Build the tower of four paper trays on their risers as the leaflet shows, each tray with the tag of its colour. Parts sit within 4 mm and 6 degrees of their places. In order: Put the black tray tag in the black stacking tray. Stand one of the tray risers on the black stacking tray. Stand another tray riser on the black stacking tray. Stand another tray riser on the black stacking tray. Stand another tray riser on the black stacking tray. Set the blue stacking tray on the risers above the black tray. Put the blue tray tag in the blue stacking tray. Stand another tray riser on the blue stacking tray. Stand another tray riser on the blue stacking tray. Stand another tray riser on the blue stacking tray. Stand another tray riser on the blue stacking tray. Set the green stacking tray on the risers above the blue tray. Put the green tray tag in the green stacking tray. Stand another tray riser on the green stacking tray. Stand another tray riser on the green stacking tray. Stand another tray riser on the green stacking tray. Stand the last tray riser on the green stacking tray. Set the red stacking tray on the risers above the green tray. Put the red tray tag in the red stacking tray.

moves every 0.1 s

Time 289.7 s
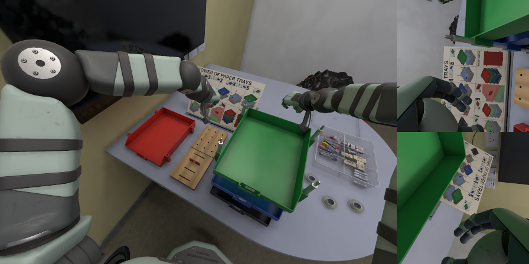C549 R597599377552577538441500581031t513517604i520561605m505561605r491534555e567524285 L508595374472588539419500442030t513482604i520439606m505439605r492466555e442526305

B515545579
B515543575
B514540571
B513537565
B511532557
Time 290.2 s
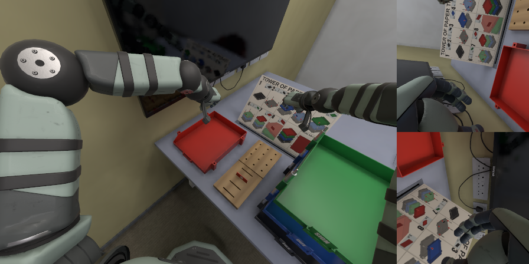C549 R597599377552576538441500581031t513517604i520561605m505561605r491534555e572524281 L509595373473588539419501442030t513482604i520439606m505439605r492466555e447526305

R501499498 B510527547
B508521537
B506514525
B503507514
hold
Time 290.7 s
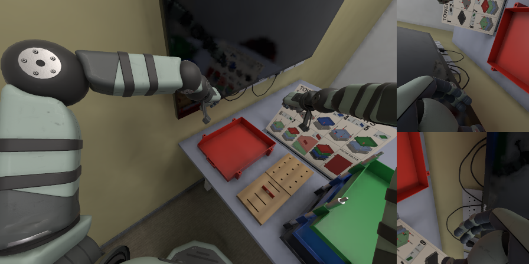C549 R598599377552576538441500581031t513517604i520561605m505561605r491534555e573524281 L509595373473588539419501442030t513482604i520439606m505439605r492466555e448526305

hold
hold
hold
hold
R499513499 L497516500
